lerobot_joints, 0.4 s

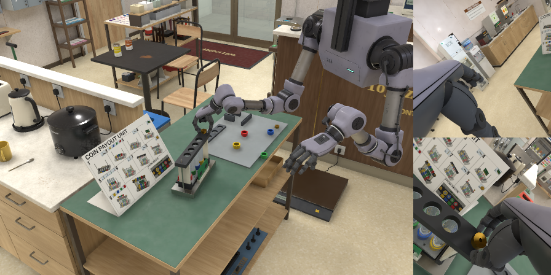R joints 17 -3 88 -27 -77 40, 558 -316 204, -1 0 -100, 75 -66 0, 35, tips 15 22 124, 23 72 125, 5 72 125, -11 41 64, -27 37 58. L joints 0 12 138 7 -80 11, 470 294 367, 33 -4 -94, -94 -3 -33, 96, tips 15 12 123, 26 -105 124, 5 -106 125, -16 -106 122, -40 -102 103. Torso joints 669. Base. Camera 1145 1072 1116, -34 -78 -53, -91 41 -3
{"right_j1.pos": 17.5, "right_j2.pos": -3.2, "right_j3.pos": 88.0, "right_j4.pos": -27.3, "right_j5.pos": -77.5, "right_j6.pos": 40.3, "right_grip.pos": 36, "right_thumb_x.pos": 15.0, "right_thumb_y.pos": 21.8, "right_thumb_z.pos": 123.6, "right_index_x.pos": 22.7, "right_index_y.pos": 71.5, "right_index_z.pos": 124.9, "right_middle_x.pos": 5.0, "right_middle_y.pos": 72.0, "right_middle_z.pos": 125.0, "right_ring_x.pos": -11.4, "right_ring_y.pos": 41.2, "right_ring_z.pos": 64.0, "right_little_x.pos": -27.0, "right_little_y.pos": 37.4, "right_little_z.pos": 58.4, "left_j1.pos": 0.0, "left_j2.pos": 11.8, "left_j3.pos": 137.6, "left_j4.pos": 7.3, "left_j5.pos": -80.5, "left_j6.pos": 11.1, "left_grip.pos": 100, "left_thumb_x.pos": 15.0, "left_thumb_y.pos": 12.0, "left_thumb_z.pos": 123.1, "left_index_x.pos": 25.9, "left_index_y.pos": -105.4, "left_index_z.pos": 124.4, "left_middle_x.pos": 5.0, "left_middle_y.pos": -106.2, "left_middle_z.pos": 125.3, "left_ring_x.pos": -16.1, "left_ring_y.pos": -106.3, "left_ring_z.pos": 121.7, "left_little_x.pos": -39.7, "left_little_y.pos": -102.0, "left_little_z.pos": 103.2, "t1.pos": 668.8, "forward.pos": 0.0, "left.pos": 0.0, "turn_left.pos": 0.0}

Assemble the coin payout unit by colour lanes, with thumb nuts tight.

{"right_j1.pos": 14.9, "right_j2.pos": 9.7, "right_j3.pos": 96.3, "right_j4.pos": 13.6, "right_j5.pos": -74.6, "right_j6.pos": -5.9, "right_grip.pos": 36, "right_thumb_x.pos": 15.2, "right_thumb_y.pos": 22.0, "right_thumb_z.pos": 123.6, "right_index_x.pos": 22.7, "right_index_y.pos": 71.2, "right_index_z.pos": 124.9, "right_middle_x.pos": 5.0, "right_middle_y.pos": 72.1, "right_middle_z.pos": 125.0, "right_ring_x.pos": -11.5, "right_ring_y.pos": 40.4, "right_ring_z.pos": 66.1, "right_little_x.pos": -27.4, "right_little_y.pos": 37.3, "right_little_z.pos": 58.5, "left_j1.pos": 0.1, "left_j2.pos": 11.7, "left_j3.pos": 137.6, "left_j4.pos": 7.2, "left_j5.pos": -80.5, "left_j6.pos": 11.0, "left_grip.pos": 100, "left_thumb_x.pos": 15.0, "left_thumb_y.pos": 11.9, "left_thumb_z.pos": 123.1, "left_index_x.pos": 25.9, "left_index_y.pos": -105.4, "left_index_z.pos": 124.4, "left_middle_x.pos": 5.0, "left_middle_y.pos": -106.2, "left_middle_z.pos": 125.3, "left_ring_x.pos": -16.1, "left_ring_y.pos": -106.3, "left_ring_z.pos": 121.7, "left_little_x.pos": -39.7, "left_little_y.pos": -102.0, "left_little_z.pos": 103.2, "t1.pos": 668.8, "forward.pos": -0.1, "left.pos": -0.1, "turn_left.pos": 0.0}
